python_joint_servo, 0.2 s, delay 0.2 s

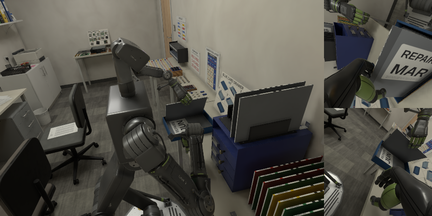R joints 31 22 -58 129 51 -83 -9, 260 37 113, 0 1 -100, 4 100 1, 32, tips 15 23 124, 21 70 126, 4 71 125, -13 71 122, -27 73 109. L joints 60 102 -74 121 109 -41 -95, 374 401 192, 56 22 -80, -3 97 24, 35, tips 15 -21 124, 21 -71 125, 4 -72 125, -12 -73 122, -27 -74 109. Torso joints 447. Base. Camera 59 -716 834, 11 86 -50, 98 -19 -10
right.servo_j([0.540, 0.387, -1.011, 2.253, 0.885, -1.446, -0.150])
right.gripper.move(0.032)
right.move_thumb(0.015, 0.023, 0.124)
right.move_index(0.021, 0.070, 0.126)
right.move_middle(0.004, 0.071, 0.125)
right.move_ring(-0.013, 0.071, 0.122)
right.move_little(-0.027, 0.073, 0.109)
left.servo_j([1.052, 1.788, -1.290, 2.112, 1.898, -0.715, -1.661])
left.gripper.move(0.035)
left.move_thumb(0.015, -0.021, 0.124)
left.move_index(0.021, -0.071, 0.125)
left.move_middle(0.004, -0.072, 0.125)
left.move_ring(-0.012, -0.073, 0.122)
left.move_little(-0.027, -0.074, 0.109)
torso.move(0.447)
base.move(0.000, 0.000, 0.000)

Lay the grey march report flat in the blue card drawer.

right.servo_j([0.540, 0.386, -1.012, 2.253, 0.885, -1.446, -0.150])
left.servo_j([0.951, 1.665, -1.324, 2.216, 1.525, -0.572, -1.307])
left.move_thumb(0.015, -0.022, 0.124)
left.move_index(0.021, -0.072, 0.125)
left.move_ring(-0.012, -0.072, 0.121)
